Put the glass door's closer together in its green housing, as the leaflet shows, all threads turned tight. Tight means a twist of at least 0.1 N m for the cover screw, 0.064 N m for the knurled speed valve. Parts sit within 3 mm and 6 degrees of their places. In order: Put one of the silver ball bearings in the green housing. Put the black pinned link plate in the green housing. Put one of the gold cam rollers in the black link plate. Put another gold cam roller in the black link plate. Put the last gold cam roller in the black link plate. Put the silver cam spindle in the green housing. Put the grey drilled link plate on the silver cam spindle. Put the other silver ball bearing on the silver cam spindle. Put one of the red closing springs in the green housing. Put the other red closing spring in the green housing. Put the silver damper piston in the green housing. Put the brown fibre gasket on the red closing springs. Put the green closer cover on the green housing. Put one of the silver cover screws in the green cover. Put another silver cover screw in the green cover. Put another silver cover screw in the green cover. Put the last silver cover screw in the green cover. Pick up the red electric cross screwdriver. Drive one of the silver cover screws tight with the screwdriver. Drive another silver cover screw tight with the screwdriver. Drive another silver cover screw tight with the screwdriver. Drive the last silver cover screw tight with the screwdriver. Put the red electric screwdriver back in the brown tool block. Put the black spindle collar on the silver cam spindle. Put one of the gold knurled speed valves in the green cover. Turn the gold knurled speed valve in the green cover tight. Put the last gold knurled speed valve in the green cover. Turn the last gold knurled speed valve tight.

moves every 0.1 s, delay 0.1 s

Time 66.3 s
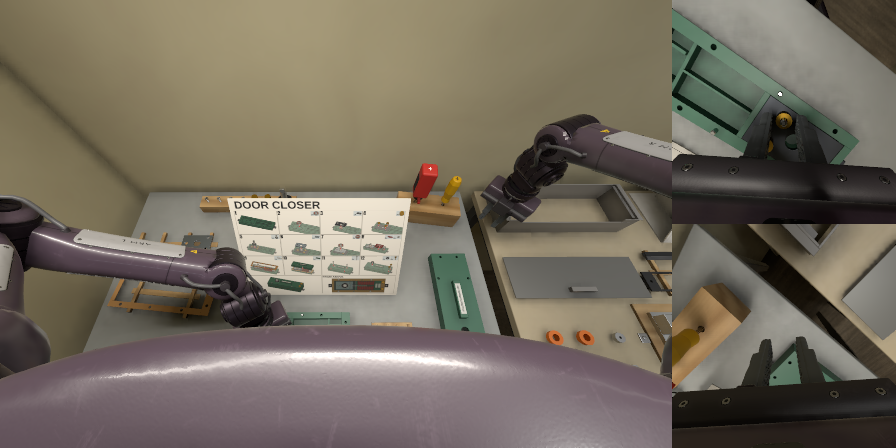C560 R604657344500600500570501429026e617551279 L462677272510598483413500450026e391570288 E500560

L499465518500488500500e490478498
L499469525500484500500e490481496
L498472528500482500500e492483496
L498472529500482500500
L499472528500482500500
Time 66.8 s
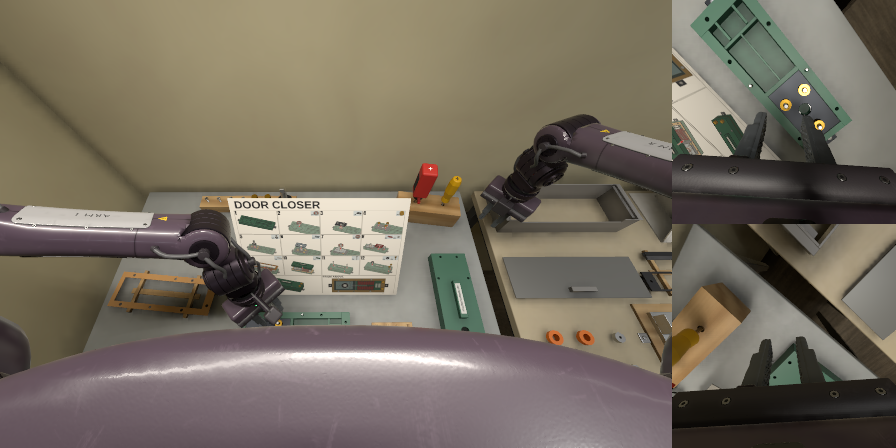C560 R604657344500600500570501429026e617551280 L461659285515598486430501428038e385559286 E500560

L499472528500482500500
L498472528500482500500
L498472528500483500500
L499472528500482500500
L499472528500482500500
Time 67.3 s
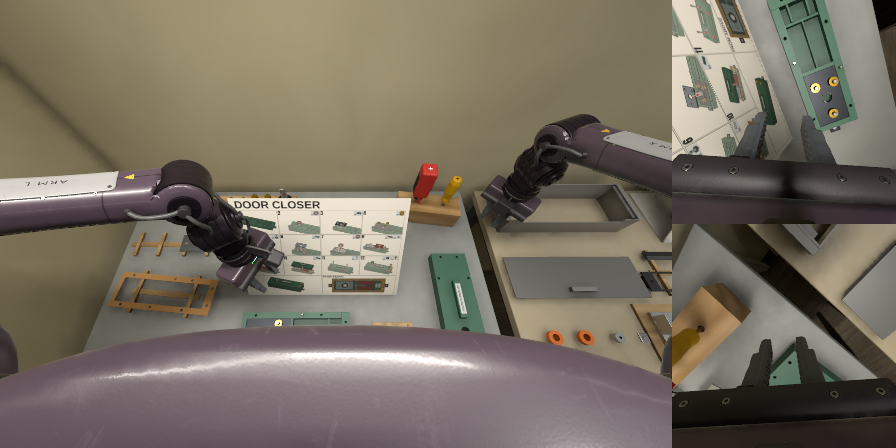C560 R604656344500600500570501429026e617551279 L461644301519598492458501409038e382552284 E500560

L498472529500482500500
L498472529500482500500
Re498500503 L498472528500483499500e503487505
L499472528500483499500
L498474528500482500500
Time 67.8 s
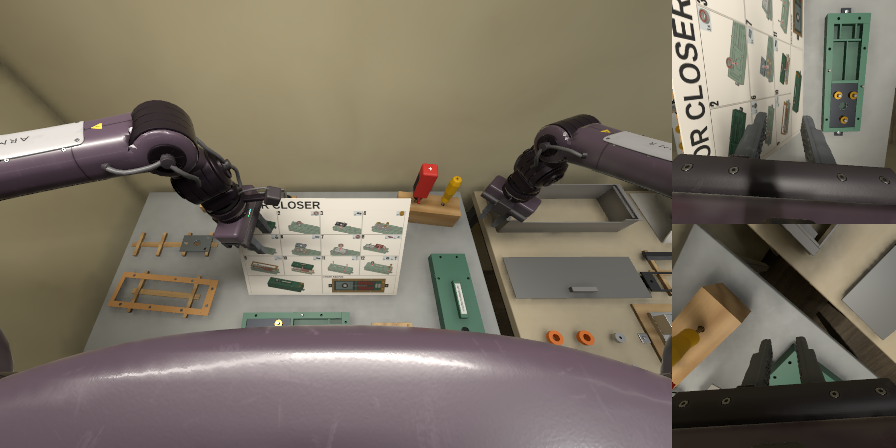C560 R604657344500600500570501429026e617551279 L461628318521598499492501400038e382546284 E500560

L498477527500482500500e507487508
L498483528500482500500e510483510
L498489528500482500500
L498494528500483500500
L498497528501483500500
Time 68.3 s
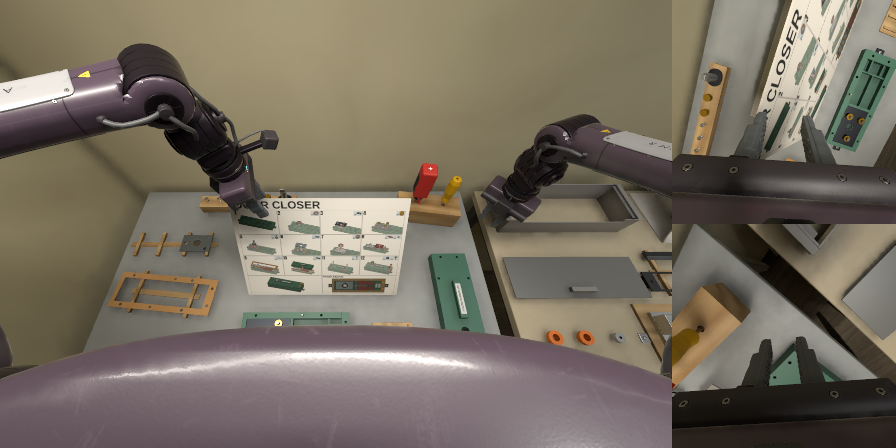C560 R604657344500600500570501429026e617550279 L460618334520598506527500404038e386539288 E500560

L497500528501482500500
L497502528500482500500
L498507528500482500500
L498513528501482500500
L497522528501482500500
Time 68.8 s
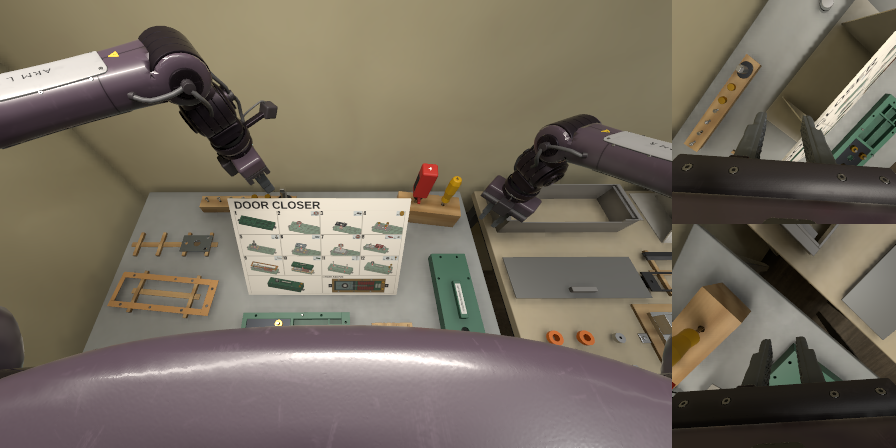C560 R604656344500600501570501429026e617550279 L459621350517598512558500419038e392540294 E500560

L497529528500482500500
L497533528500482500500
L497533528501482500500
L497533528501483500500
L497533527501483500500
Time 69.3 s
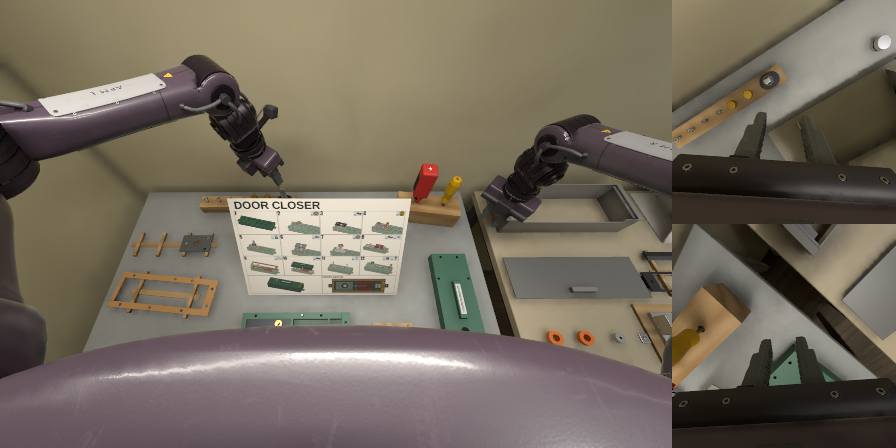C560 R604657344500600500570501429026e617550279 L458638367512598517582500443038e401548301 E500560

L496536525501483500500
L497537521501485500500
L498534513501491500500
L499527505501496500500
L498515500
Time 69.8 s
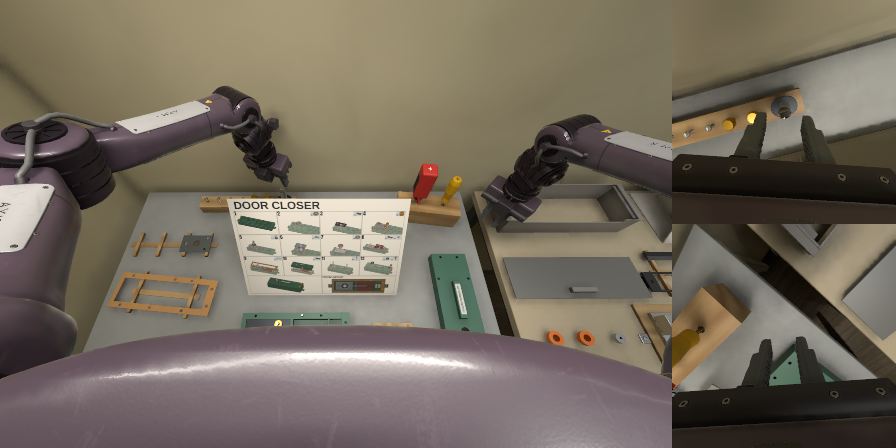C560 R604657343500600500570501429026e617550278 L457657378507598519594500465038e414560306 E500560

hold
hold
hold
hold
hold
L502506499500499500500
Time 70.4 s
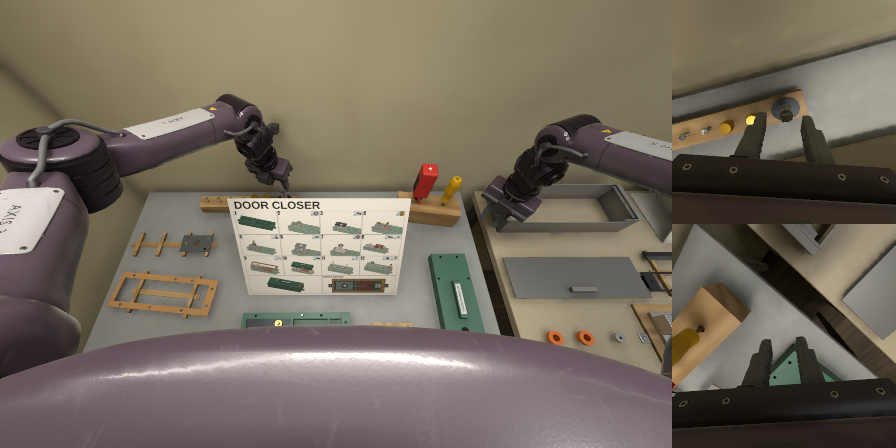C560 R604656343500600501570501429026e617550279 L457659379507598520594500466038e415562307 E500560

L503514499
L501520499500499500500
L499523498
L499519498e514509502
L499513498
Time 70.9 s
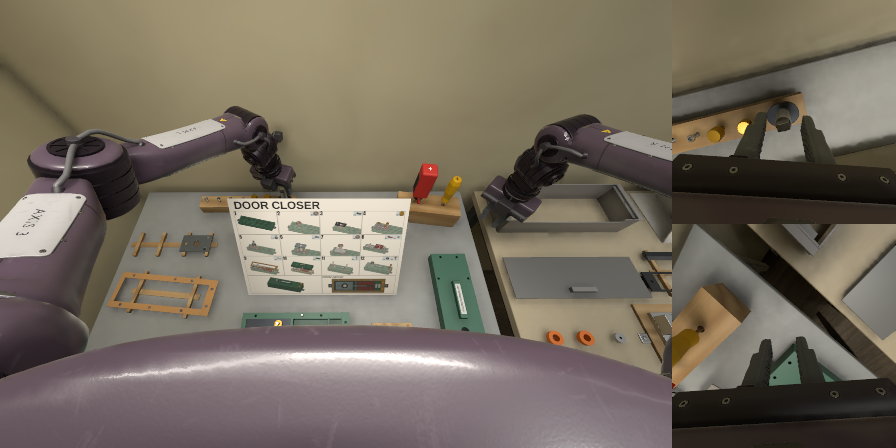C560 R604657343500600500570501429026e617550279 L458668379506598520594500467038e419567307 E500560

L499505499
hold
L499499498
L499499498500500499462
hold
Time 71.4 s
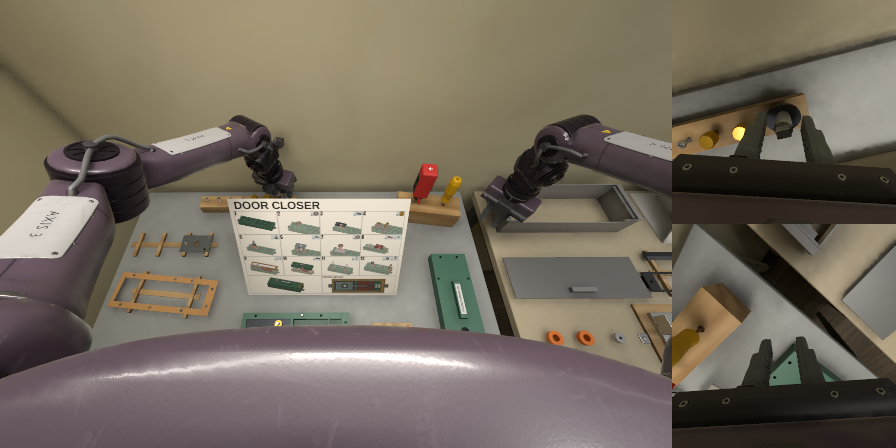C560 R604657343500600500570501429026e617550279 L458672379507598520594500467038e421568307 E500560

L499499498500500500500
hold
hold
hold
hold
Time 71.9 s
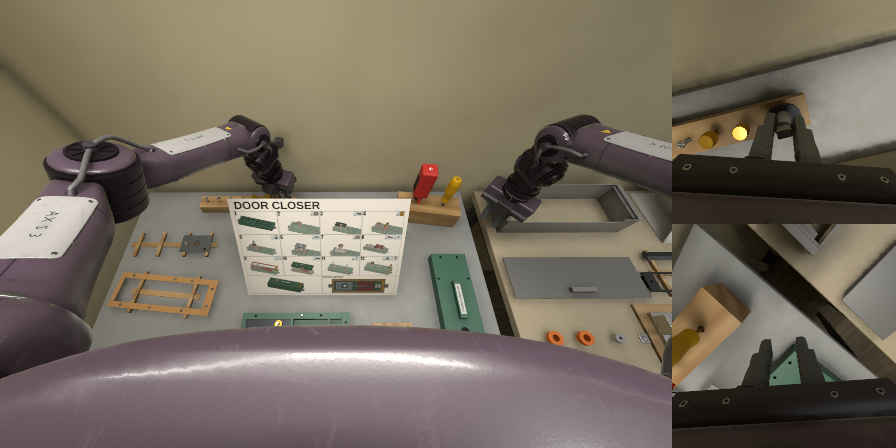C560 R604657343500600500570501429026e617550279 L458672379507598520594500467019e421568307 E500560

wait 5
L499487498
L499474498
L498463498
L496458496500502500500
L488459491500507500500
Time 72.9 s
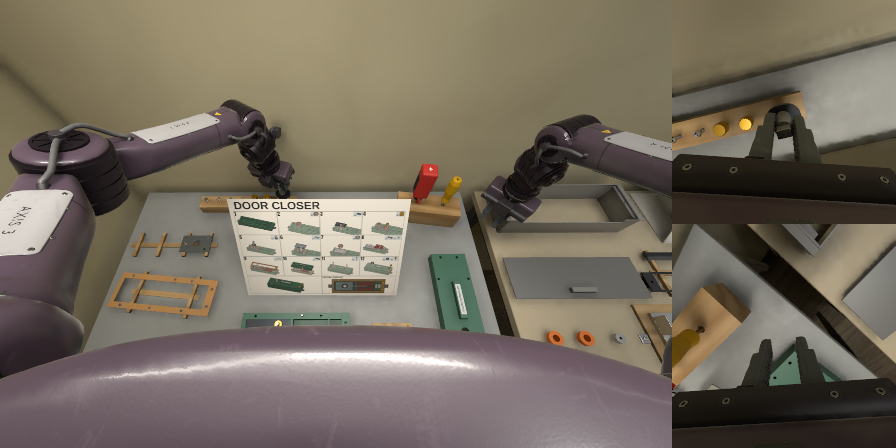C560 R604657343500600500570501429026e617550278 L458660378507598520594500467019e416563306 E500560

L479465486500512500500e474478492
L472474481500516499500e471481489
L471480479500518499500
L472483478500519500500
L474483478500519500500
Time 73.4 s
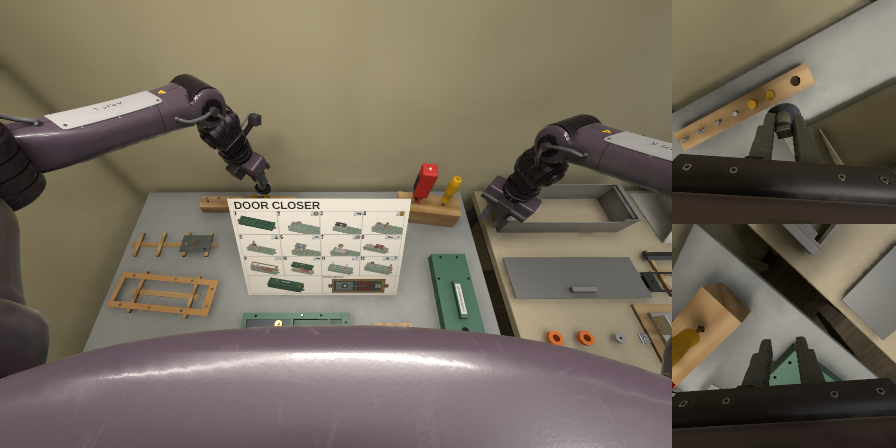C560 R604656343500600500570501429026e617550279 L446645370512598517582500443019e400552300 E500560

L477485478500519500500
L480487479500518500500
L481491478500518500500
L482496478500519500500
L484499478500519500500
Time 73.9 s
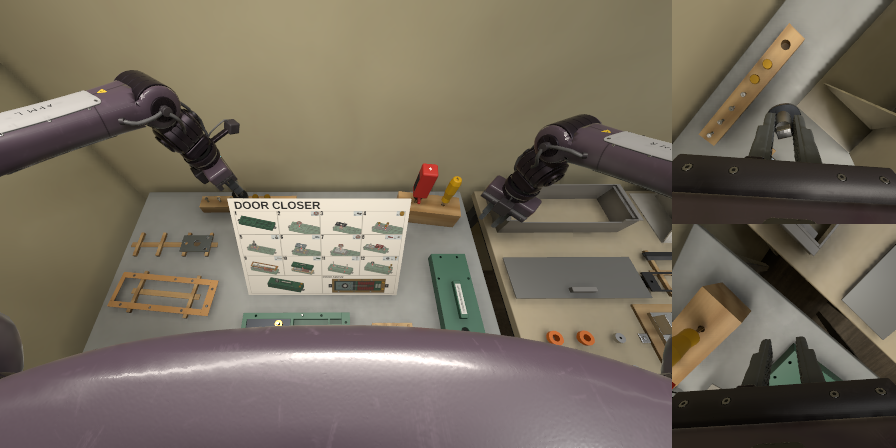C560 R604657344500600500570501429026e617550279 L434639358518598512556500417019e387547289 E500560

L486499478500519500500
Re498501504 L488500477500519500500e493495492
L490501477500518500500e493494492
L492500478500518500500
L493500477500519501500
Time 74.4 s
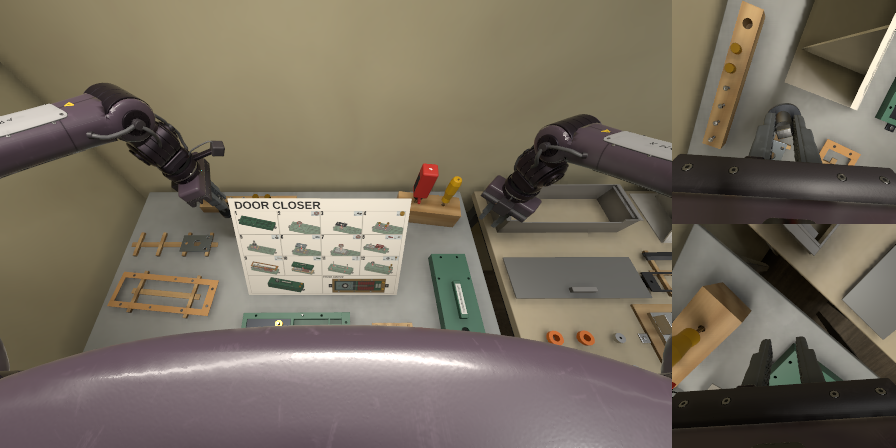C560 R604657344500600501570501429026e617550279 L427640347521598505523500403019e381545282 E500560

L494500477500519500500
L495500477500518500500
L497501477500519500500
L498500478500519500500
L500500477500518500500
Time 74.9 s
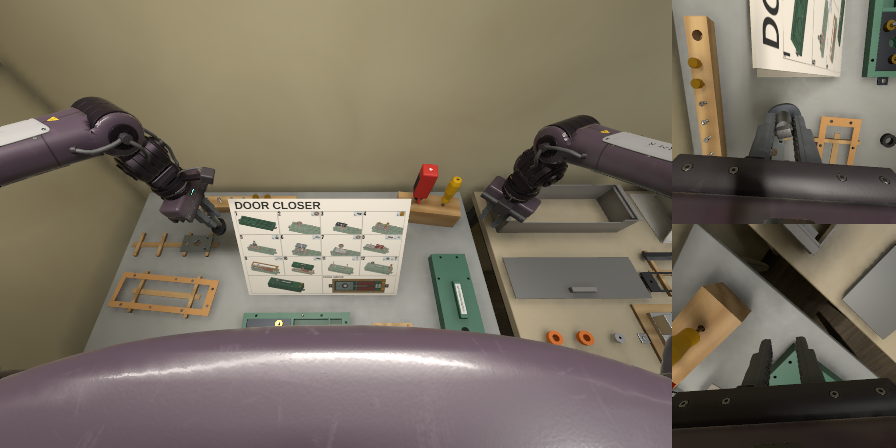C560 R604657344500600500570501429026e617550279 L425641335521598497486500401019e378545276 E500560

L501500477500518500500
L502500477500519500500
L503500477500519500500
L505501477500519500500
L506502478500519500500
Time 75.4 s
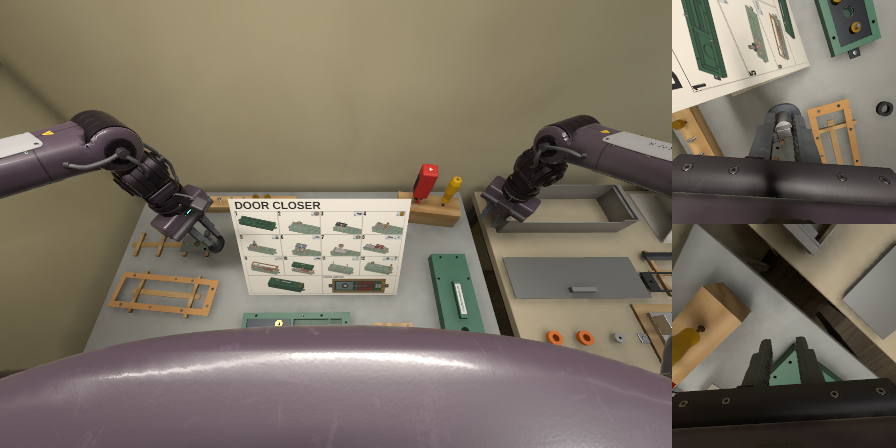C560 R604657344500600500570501429026e617550279 L426642323518598490452500412019e375545272 E500560

L507502477499518500500e501497503
L507503477499518500500e501497504
L508504478500519500500e503499505
L510505477500519500500
L511506477500518500500
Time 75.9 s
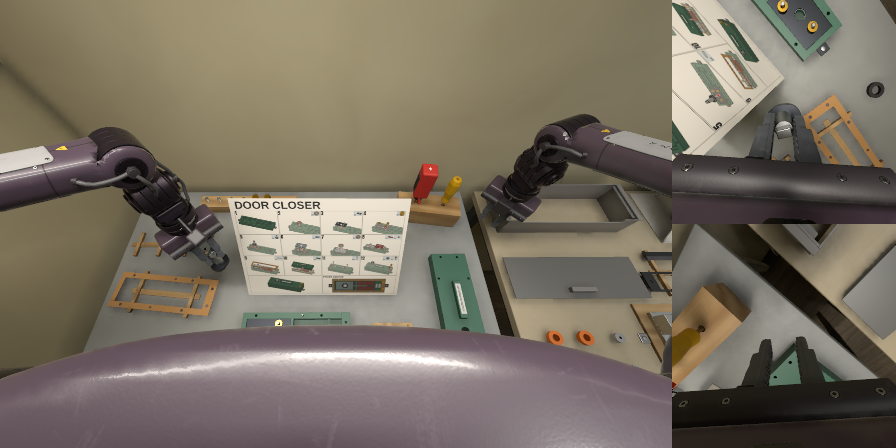C560 R604657344500600501570501429026e617550279 L430644311513598484424500435019e375544272 E500560

L511506477500519500500
L512506477500519500500
L513506477500519499500
L513506478500519499500
L514506478500518500500
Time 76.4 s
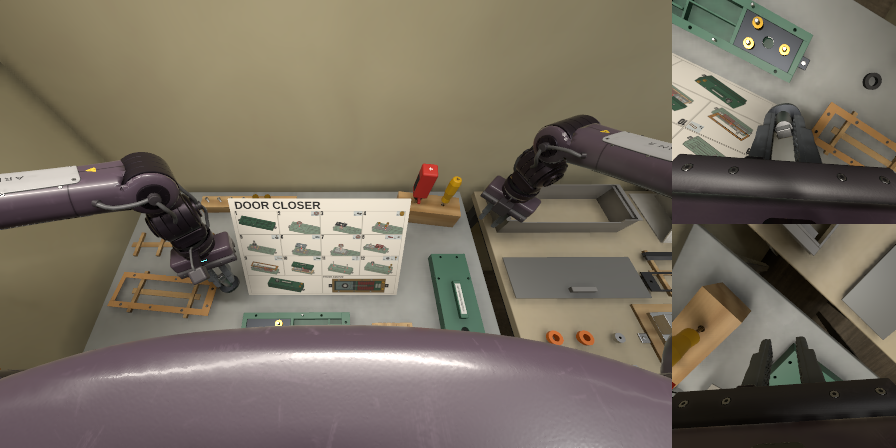C560 R604657344500600500570501429026e617550279 L436648299507598480406500467019e377545276 E500560

L515506477500518500500
L515506478500519500500e513500520
L515506478500519500500e515501521
L516506478500518500500
L517507477500518500500
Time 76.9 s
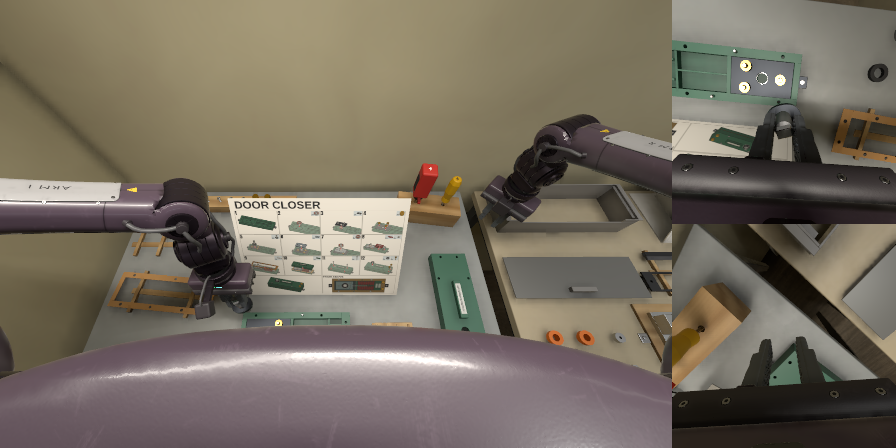C560 R604656344500600500570501429026e617550279 L445652287499598479400500503019e383546285 E500560

L517507478500518499500
L516511480500517499500
L513516484500515500500
L508521489500509500500
L503523495500504500500
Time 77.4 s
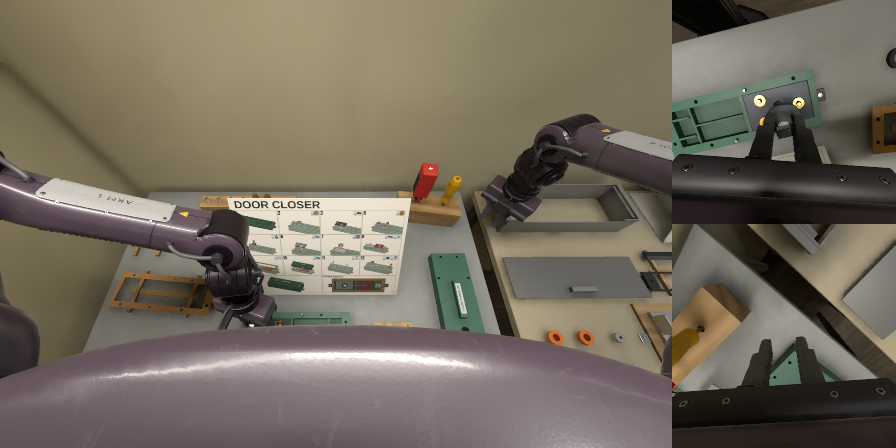C560 R604656344500600501570501429026e617550279 L453660277493598480406500534019e394553296 E500560

L500515497e503513500
hold
hold
hold
L500506500
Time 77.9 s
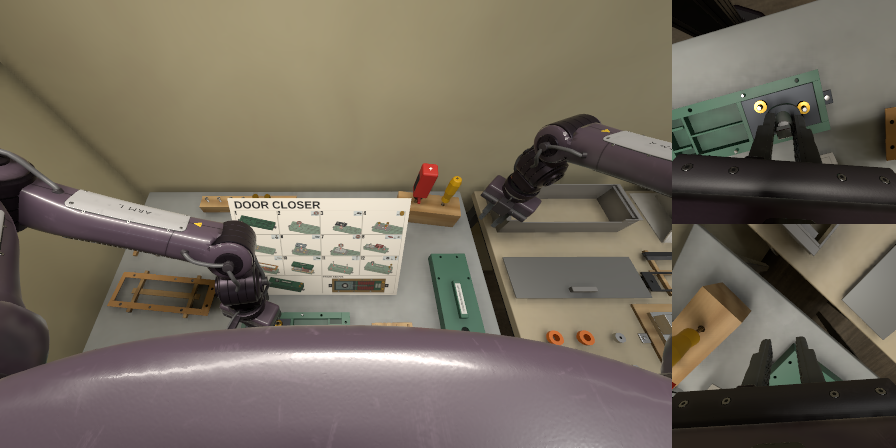C560 R604656344500600501570501429026e617550279 L454665276493598480406500535019e397558297 E500560

L500513500501500500500
L500512500
L500508499
L499505499
L499504499
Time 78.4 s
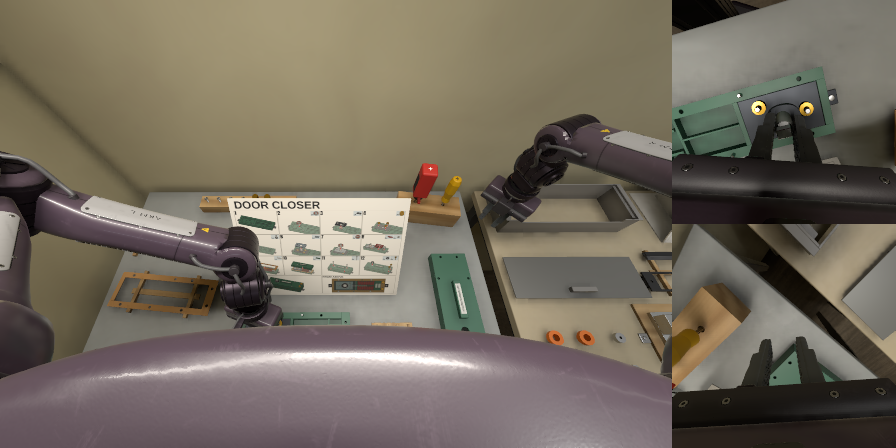C560 R604657344500600500570501429026e617550279 L454671276493598481406500535019e398561297 E500560

hold
hold
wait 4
L500500500
hold
L499499499
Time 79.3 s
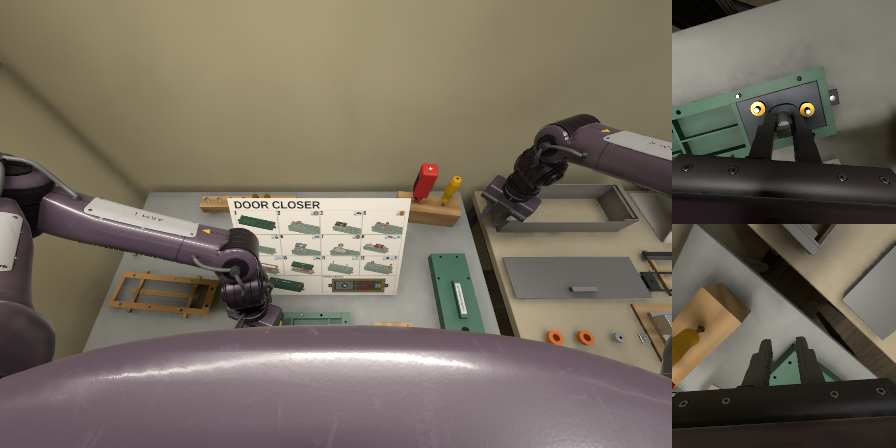C560 R604656344500600500570501429026e617550279 L454672277493598481406500535019e398562297 E500560

hold
L499499499
L499503499
L499507499e501507498
Le501507498
hold
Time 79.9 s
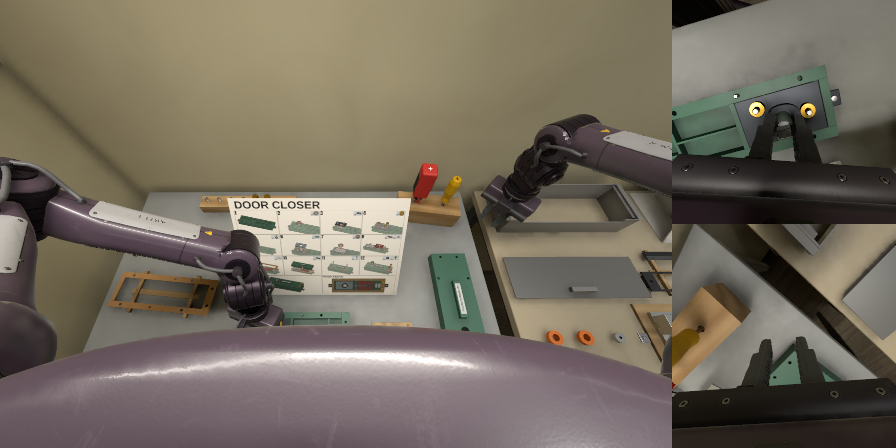C560 R604657344500600500570501429026e617550279 L454674277493598481406500535019e398564297 E500560

L499500499
hold
L499501499500500500510
L499501499500500500507
hold
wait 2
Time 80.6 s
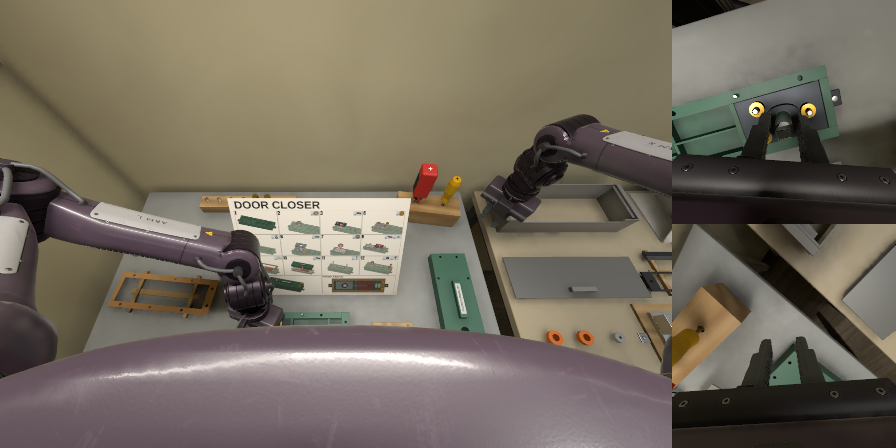C560 R604657344500600500570501429026e617550280 L454674277493598481406500535029e398564297 E500560

hold
hold
hold
L499491499
L499483499
L499478499
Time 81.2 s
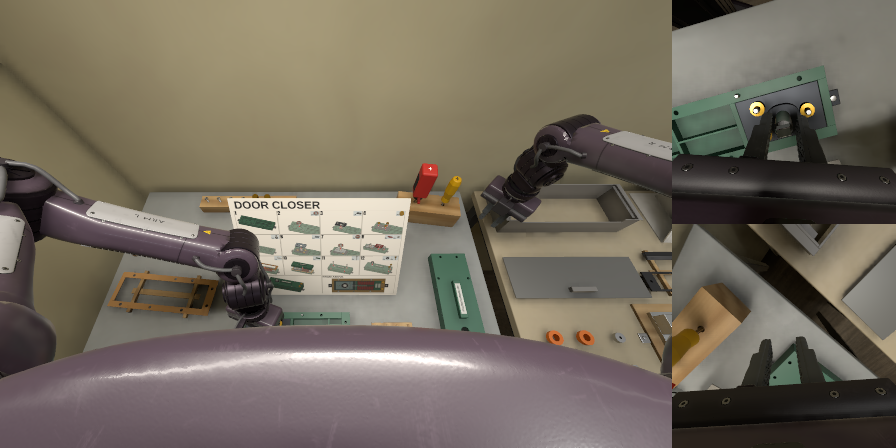C560 R604657344500600500570501429026e617550279 L454672277493598481406500535026e398564296 E500560

L499475499500499501500
L496474503501496500500
L491476507501493500540
L486485513501489500540
L481494518501485499540
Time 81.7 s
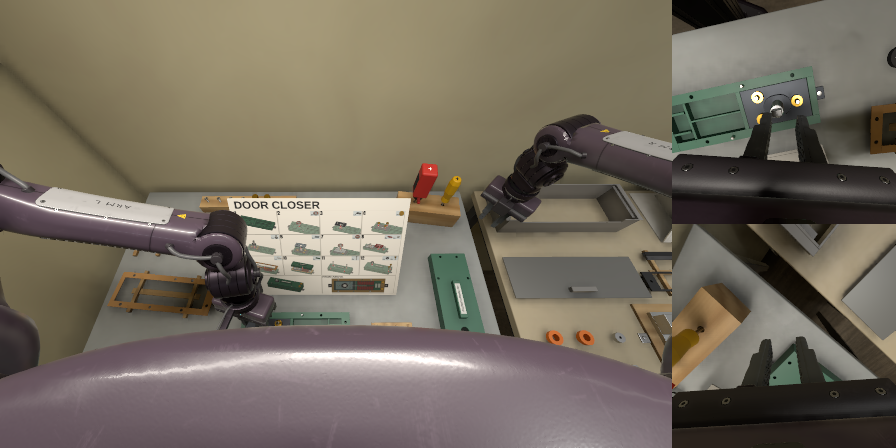C560 R604657344499600500570501429026e617550280 L451659279494598482404499528026e392556294 E500560

L478498521502482499540
L478500521502481500540
L479501521502481500528
L479501521502482500500
L479500521502482500500
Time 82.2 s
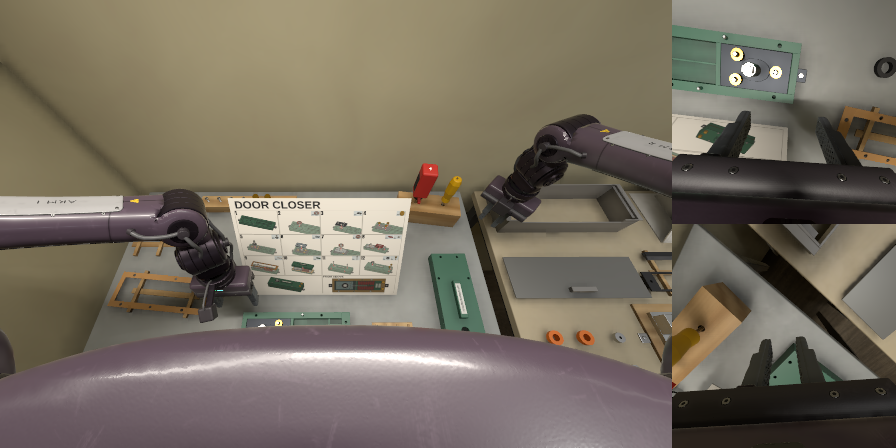C560 R604657344500600500570501429026e617550280 L440658291501599484400500493072e381552282 E500560

L479500521502482500500
L479501522502482501500
L478501522502482501500e496497493
L478502521503482501500e497497494
L478504521503482501500e497498495
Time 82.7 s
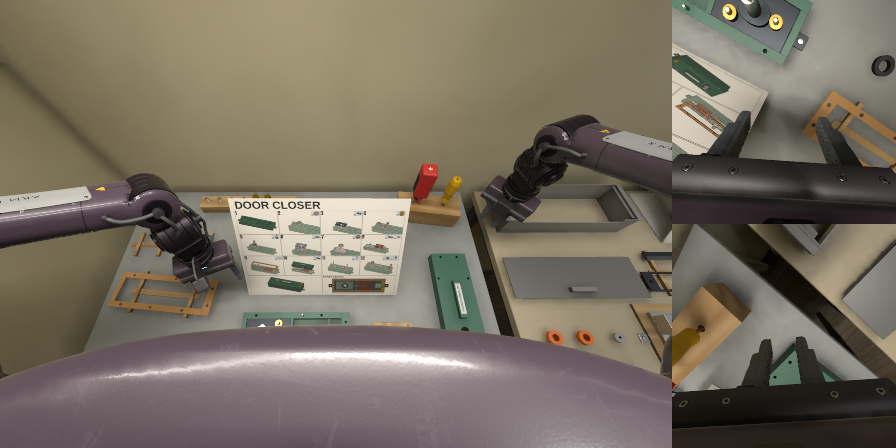C560 R604657344500600501570501429026e617551280 L429659304505599488409500459072e376551274 E500560

L478505521502482501500
L479506522502482501500
L478508522502481501500
L478508521502481502500
L479507521501482502500
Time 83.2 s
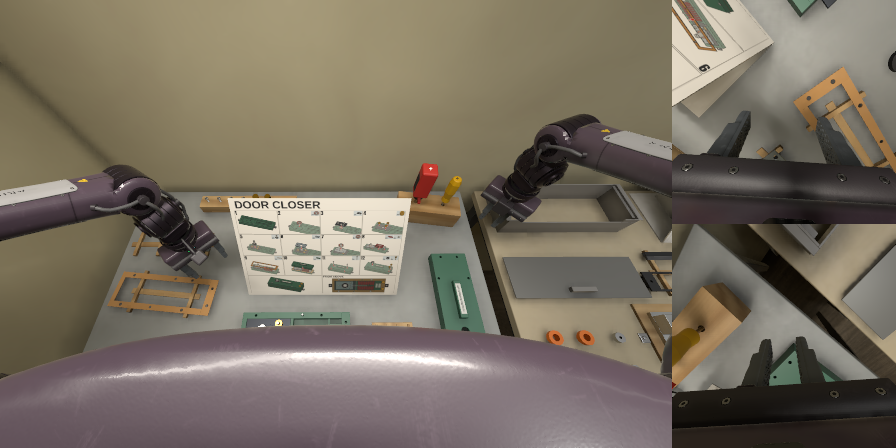C560 R604656344500600501570501429026e617550280 L417663317506600494429500429072e375551272 E500560

L479507521501482501500
L478507521502482502500
L478508521502482502500
L478507521501482502500
L478507521501482502500
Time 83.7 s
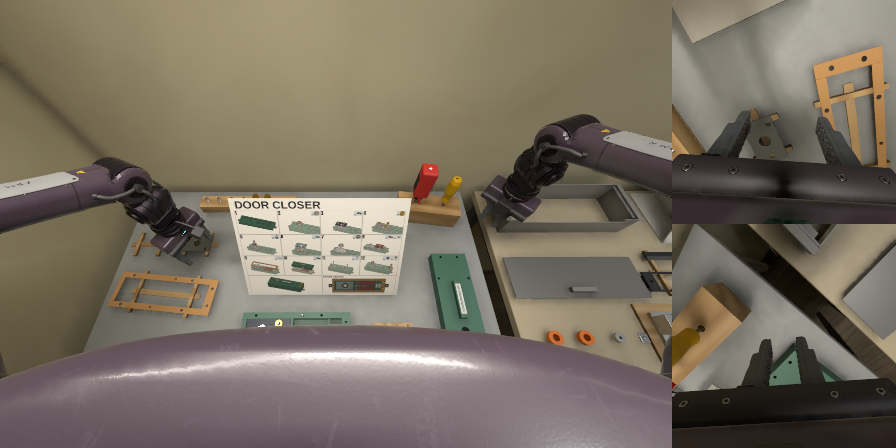C560 R604656344500600500570501429026e617550279 L405667329504600498458500409072e377553275 E500560

L478507521501482502500
L479508520501482502500
L480511519501483502500
L482515516501485502500e514510517
L488520510501491502500e515512517
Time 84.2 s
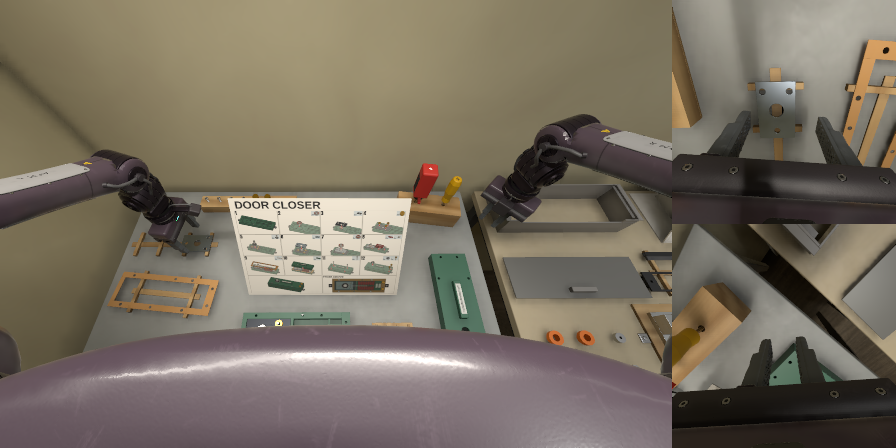C560 R604656344500600500570501429026e617550279 L393673341501600500491500400072e382557281 E500560

L494522505500496501500
L499514501
L500504499
L500499498501500500500
hold
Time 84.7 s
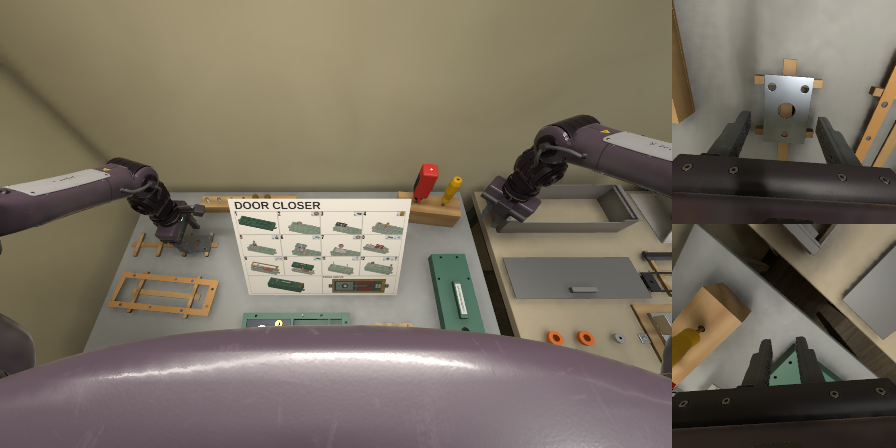C560 R604657344500600500570501429026e617550279 L391681343500600500497500400072e387562286 E500560

hold
hold
hold
hold
L501499499
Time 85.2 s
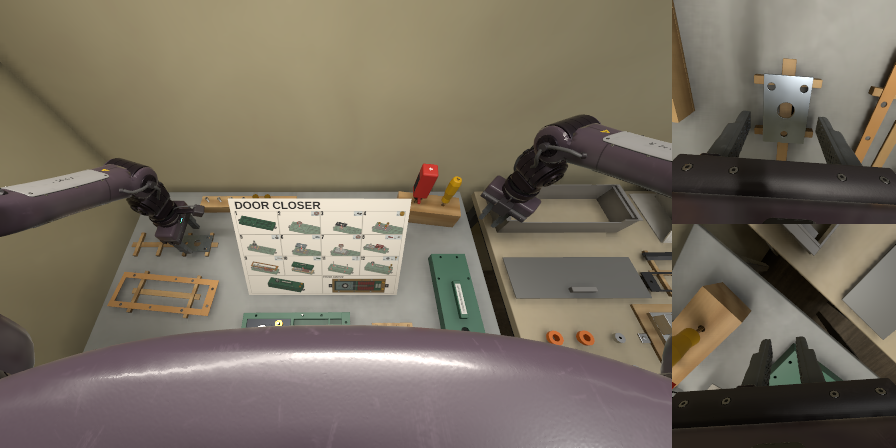C560 R604657344500600500570501429026e617550279 L391681343500600500497500400072e386562285 E500560

hold
hold
hold
L501508498500499500500
L501516498500498500500
L501516498
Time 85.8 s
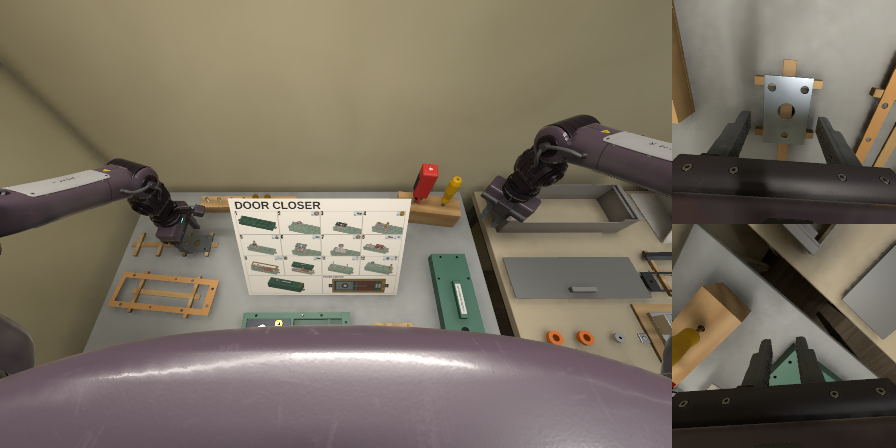C560 R604657344500600501570501429026e617550279 L391682343500600500498500400072e387563286 E500560

L500511498
L500505498
L500501498
hold
L500499499500500501460
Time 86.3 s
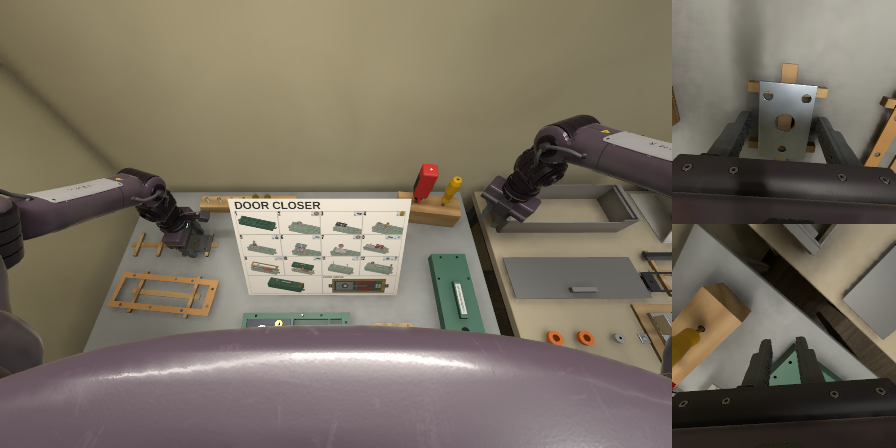C560 R604657344500600500570501429026e617550279 L391688343500600500499500400072e389567287 E500560

L500499499500500501460
L500499499500500500460
hold
L500499498500500500460
L500499498500500500490
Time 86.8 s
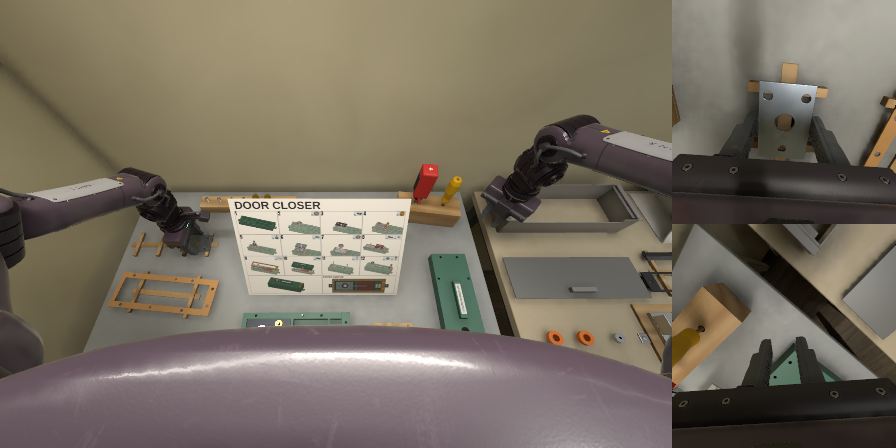C560 R604657344500600500570501429026e617550279 L391688343500600500499500400056e389567287 E500560

L500499499500500500490
L500499499500500500490
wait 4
L501487498
L503475496
L511470488
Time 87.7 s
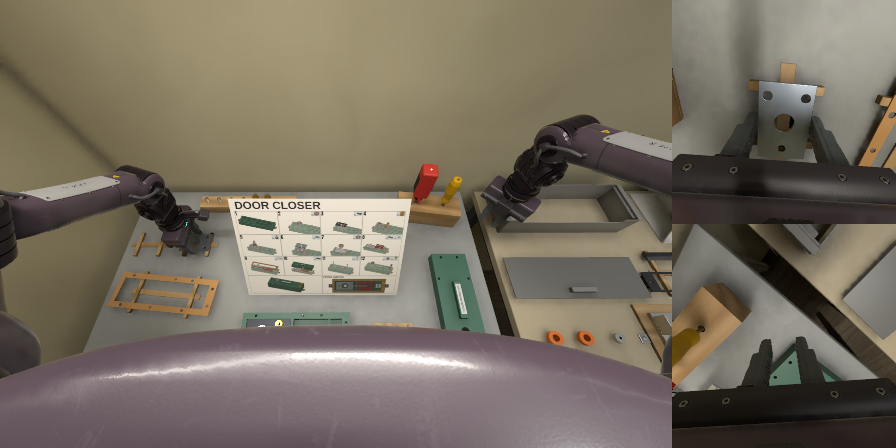C560 R604657344500600500570501429026e617550279 L392684343500600500499500400056e388565286 E500560

L520472478
L527476471
L531480467
L532482466e490490486
L533482466e492491488
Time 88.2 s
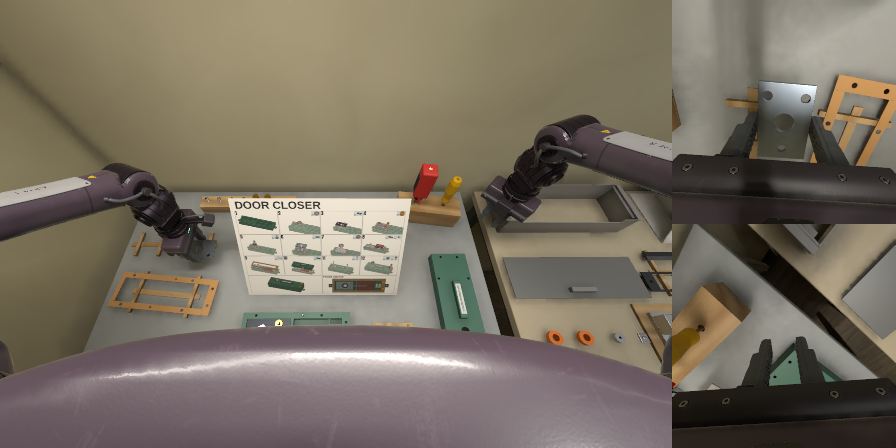C560 R604657344500600501570501429026e617550279 L405671329499600500499500400056e379557276 E500560

L533482466e494494490
L533482466
L533483465
L533485465
L533489464
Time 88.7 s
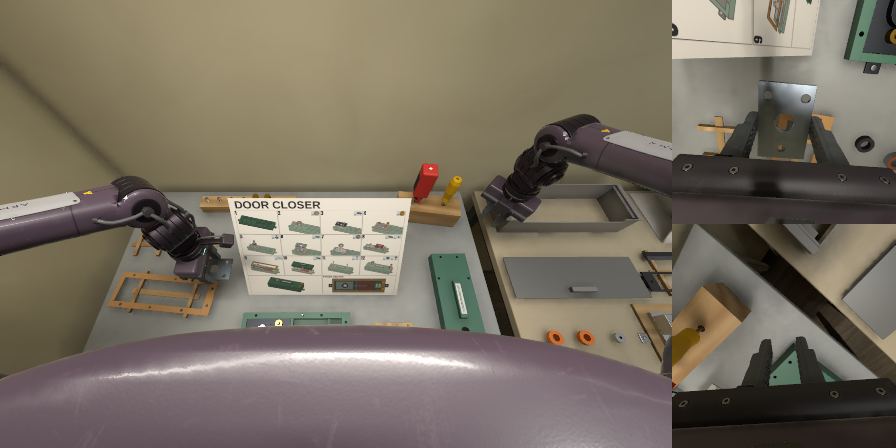C560 R604656344500600500570501429026e617550279 L423661310499600501499501400056e374553269 E500560

L534493464
L535495464
L535495463
L534495463e513507522
L533496464
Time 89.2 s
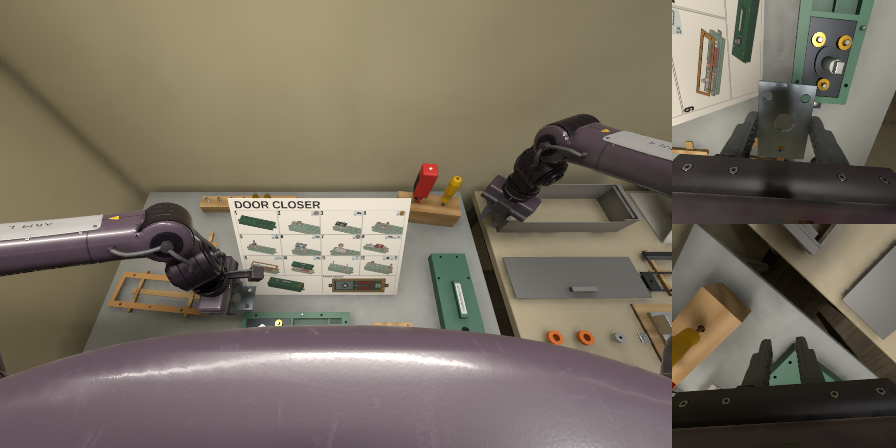C560 R604656344500600500570501429026e617550280 L442658290499600500499500400056e376556272 E500560

L528501470
L522507476
L513515485
L505520493
L501513496
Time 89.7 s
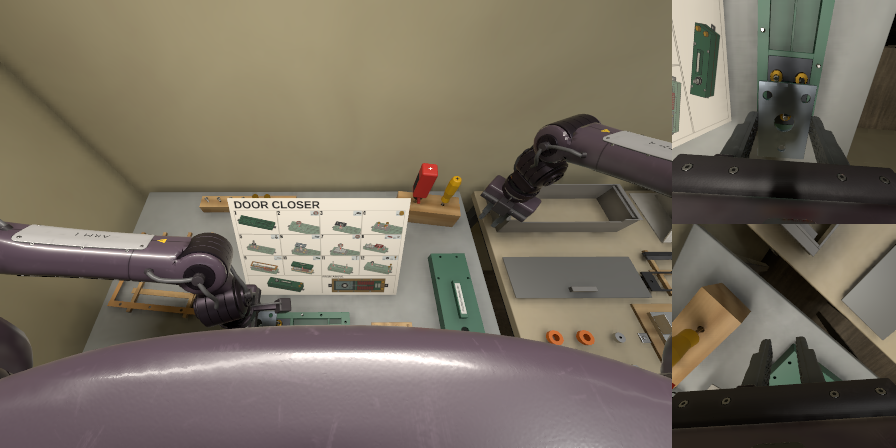C560 R604657344500600500570501429026e617550280 L453662278499600500499500400056e384564283 E500560

hold
L499499499
hold
L500500500
L500505499
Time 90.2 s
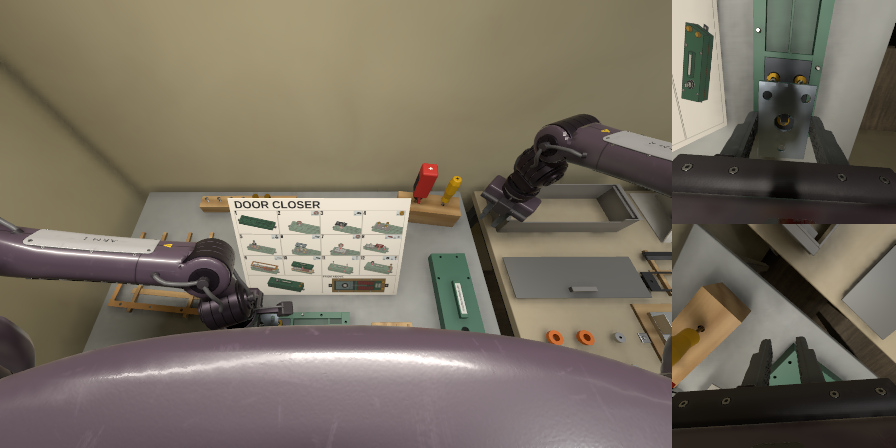C560 R604656344500600501570501429026e617550280 L454664278500600500499500400056e385565284 E500560

L500511498500500499500
L499515498
L498518498
L499520499
L500520499
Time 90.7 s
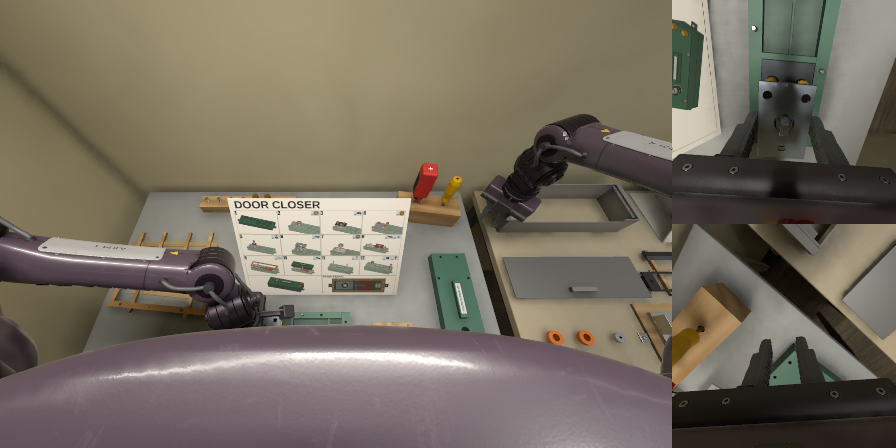C560 R604656344500600500570501429026e617550280 L454672277500600500499500400056e386568283 E500560

L500514499e505504504
L499508499
L499504500
L499504499
L500505499
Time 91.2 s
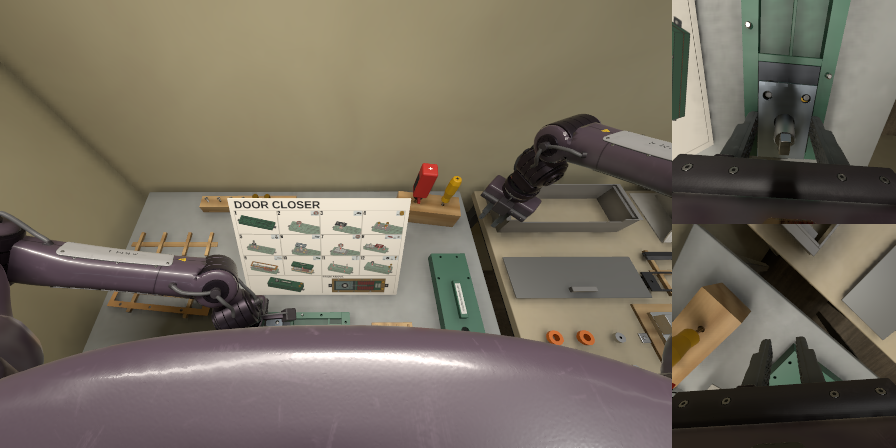C560 R604656344500600500570501429026e617550280 L454679277500600500499500400056e387571283 E500560

L500507499
hold
hold
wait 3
L499500499
hold
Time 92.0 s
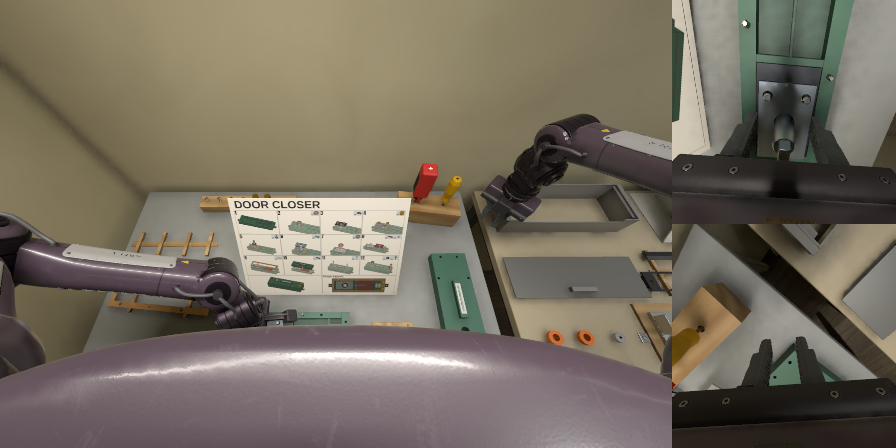C560 R604656344500600500570501429026e617550280 L454681277500600500499500400056e388572283 E500560

hold
L499500499500500500510
L499500499500500500507
hold
hold
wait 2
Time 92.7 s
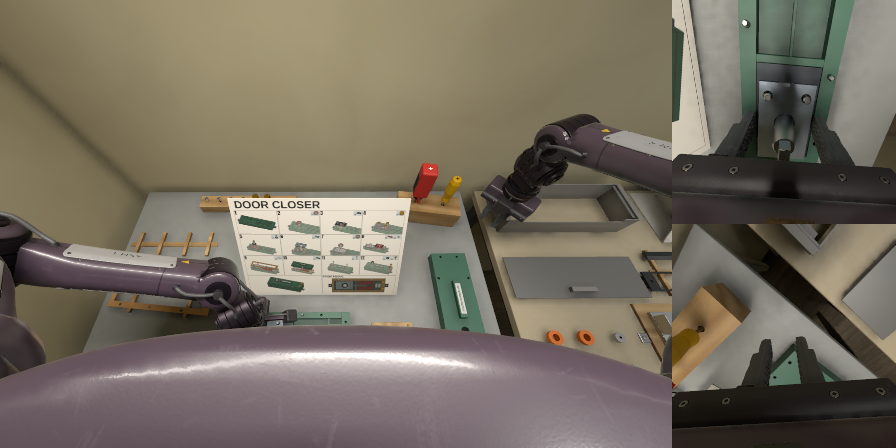C560 R604656344500600500570501429026e617550280 L454681277500600500499500400063e388572283 E500560

hold
hold
L499493499
L498485499
L494478497
L486476493500500500493
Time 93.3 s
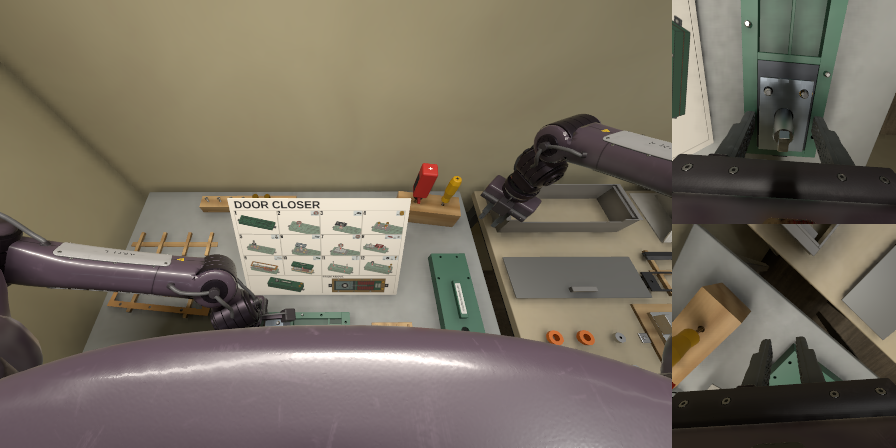C560 R604656344500600500570501429026e617550280 L453676277500600500499500400063e387571283 E500560

L472485487
L459495481
L453500478
L450501478
L449501478
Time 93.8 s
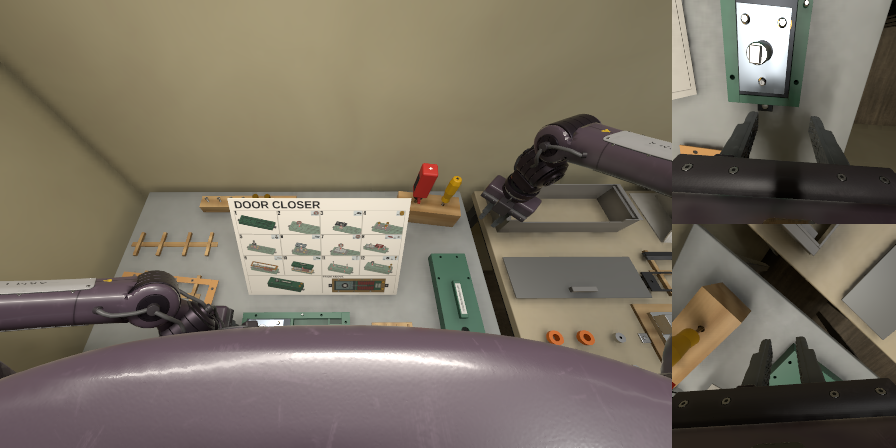C560 R604656344500600500570501429026e617550280 L434671269500600500499500400056e373559263 E500560

L451501477
L451501478e496472450
L450501478e502472460
L450501478e504474468
L452502479501499500500e506481473
